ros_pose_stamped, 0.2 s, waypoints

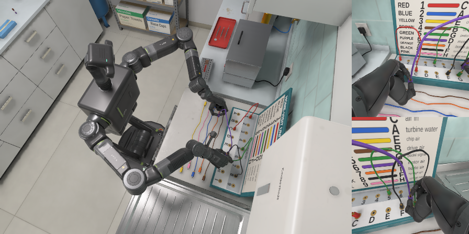R 665 -57 134, 29 52 -80, 89 -46 3, 2, tips 17 35 106, 19 57 108, 6 46 62, -10 43 56, -22 42 50. L 566 143 142, 28 -53 -80, -90 -43 -3, 2, tips 17 -34 107, 18 -57 108, 6 -45 62, -10 -44 56, -23 -42 51. Base. Camera 589 -397 1222, -21 38 -90, 93 36 -7
right_pose: {position: {x: 0.6652, y: -0.0566, z: 0.1336}, orientation: {x: -0.810, y: -0.496, z: -0.273, w: 0.152}}
right_gripper: {position: 0.0019}
right_thumb: {thumb_x: 0.0170, thumb_y: 0.0346, thumb_z: 0.1064}
right_index: {index_x: 0.0187, index_y: 0.0574, index_z: 0.1082}
right_middle: {middle_x: 0.0064, middle_y: 0.0456, middle_z: 0.0621}
right_ring: {ring_x: -0.0098, ring_y: 0.0430, ring_z: 0.0556}
right_little: {little_x: -0.0219, little_y: 0.0418, little_z: 0.0504}
left_pose: {position: {x: 0.5657, y: 0.1426, z: 0.1416}, orientation: {x: 0.801, y: -0.510, z: 0.273, w: 0.155}}
left_gripper: {position: 0.0019}
left_thumb: {thumb_x: 0.0168, thumb_y: -0.0342, thumb_z: 0.1065}
left_index: {index_x: 0.0183, index_y: -0.0573, index_z: 0.1082}
left_middle: {middle_x: 0.0061, middle_y: -0.0449, middle_z: 0.0623}
left_ring: {ring_x: -0.0105, ring_y: -0.0436, ring_z: 0.0557}
left_little: {little_x: -0.0226, little_y: -0.0424, little_z: 0.0507}
base: {forward: 0.0000, left: 0.0000, turn_left: 0.000}

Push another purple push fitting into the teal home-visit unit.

right_pose: {position: {x: 0.7095, y: -0.0383, z: 0.1179}, orientation: {x: -0.810, y: -0.496, z: -0.275, w: 0.148}}
right_gripper: {position: 0.0000}
right_thumb: {thumb_x: 0.0209, thumb_y: 0.0595, thumb_z: 0.0893}
right_index: {index_x: 0.0236, index_y: 0.0334, index_z: 0.0902}
right_middle: {middle_x: 0.0065, middle_y: 0.0456, middle_z: 0.0614}
right_ring: {ring_x: -0.0100, ring_y: 0.0437, ring_z: 0.0549}
right_little: {little_x: -0.0222, little_y: 0.0417, little_z: 0.0505}
left_pose: {position: {x: 0.5763, y: 0.1352, z: 0.1403}, orientation: {x: 0.801, y: -0.510, z: 0.273, w: 0.154}}
left_gripper: {position: 0.0000}
left_thumb: {thumb_x: 0.0181, thumb_y: -0.0467, thumb_z: 0.0999}
left_index: {index_x: 0.0209, index_y: -0.0458, index_z: 0.1006}
left_middle: {middle_x: 0.0061, middle_y: -0.0456, middle_z: 0.0620}
left_ring: {ring_x: -0.0103, ring_y: -0.0435, ring_z: 0.0550}
left_little: {little_x: -0.0218, little_y: -0.0424, little_z: 0.0500}
base: {forward: 0.0000, left: -0.0001, turn_left: 0.000}
